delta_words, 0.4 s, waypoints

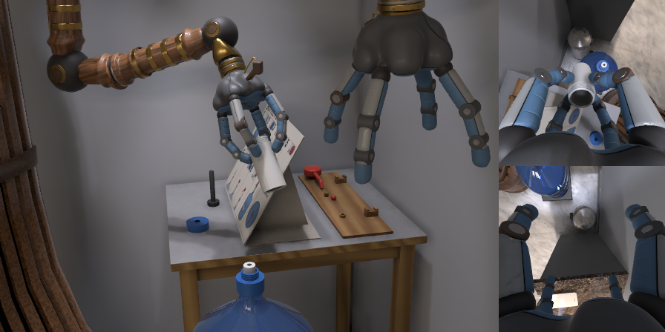R 204 220 733, 6 100 6, 78 -1 -62, 195, tips 0 -110 179, 109 0 179, 0 109 179, -109 0 179. L 13 340 1108, 29 83 -48, -36 -37 -86, 44, tips 0 31 179, 32 0 179, 0 -33 179, -32 0 179. Base. Camera 605, -1 32 95, 100 3 0

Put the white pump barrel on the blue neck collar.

R away 1i500500500m500500500r500500500 L left 20 down 40 near 90 tipaway 14 ccw 22 tipleft 19 close 15t500483492i476502488m501525488r523499489 B500500500
